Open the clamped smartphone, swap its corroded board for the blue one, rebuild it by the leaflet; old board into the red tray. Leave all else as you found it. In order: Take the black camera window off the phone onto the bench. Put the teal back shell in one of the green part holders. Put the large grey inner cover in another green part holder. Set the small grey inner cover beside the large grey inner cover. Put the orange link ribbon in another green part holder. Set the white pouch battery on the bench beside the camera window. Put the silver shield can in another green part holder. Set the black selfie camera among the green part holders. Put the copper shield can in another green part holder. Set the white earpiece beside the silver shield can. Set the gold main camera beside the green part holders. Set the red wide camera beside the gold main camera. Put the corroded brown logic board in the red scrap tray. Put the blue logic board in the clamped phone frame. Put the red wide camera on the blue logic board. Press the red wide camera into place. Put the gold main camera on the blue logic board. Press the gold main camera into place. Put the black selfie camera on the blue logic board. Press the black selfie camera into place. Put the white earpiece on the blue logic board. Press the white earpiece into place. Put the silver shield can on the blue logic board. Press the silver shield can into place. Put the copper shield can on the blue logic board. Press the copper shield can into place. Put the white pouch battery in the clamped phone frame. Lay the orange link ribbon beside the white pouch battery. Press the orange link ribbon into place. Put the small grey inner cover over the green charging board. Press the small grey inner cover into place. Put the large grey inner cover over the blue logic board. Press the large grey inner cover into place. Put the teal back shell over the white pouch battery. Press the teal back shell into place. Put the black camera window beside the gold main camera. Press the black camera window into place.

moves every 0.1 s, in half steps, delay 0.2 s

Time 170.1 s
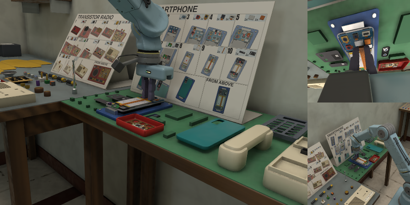C516 R498549430500600501573500432011e445457383

hold
hold
hold
R500500500500500500504
hold
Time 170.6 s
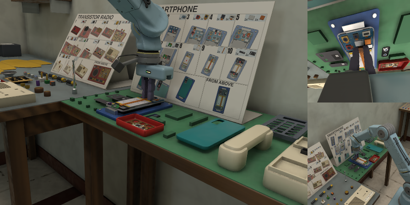C516 R498549430500600501573500432010e445457383

hold
hold
R500500500500500500497
hold
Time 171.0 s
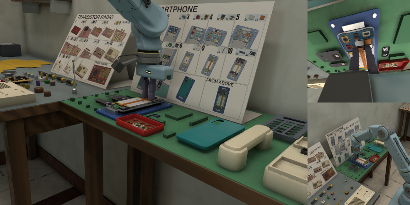C516 R498549430500600501573500432014e445457383

R500500500500500500504
hold
hold
hold
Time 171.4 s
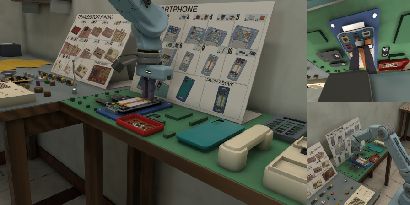C516 R498549430500600501573500432016e445457383

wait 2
R498498501
hold
R498496501
R498494496
R487492480
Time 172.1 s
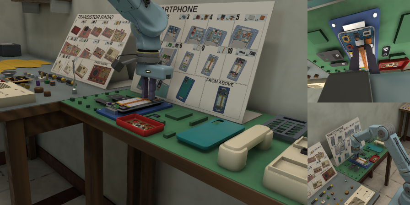C516 R498549430500600501573500432016e444456383

R477494460
R473498451
R474504455
R484508472
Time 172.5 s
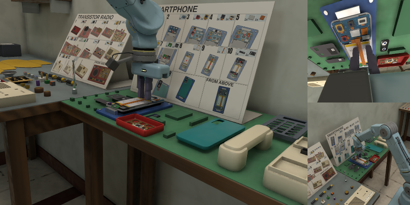C516 R494548423500600501573500432016e441452379

R493510490
R500512500
R500512500
R500516500
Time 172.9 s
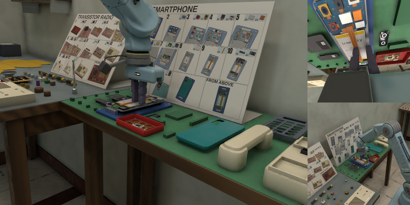C516 R492549420500600501573500432016e440450377

R500520500
hold
hold
R500506500
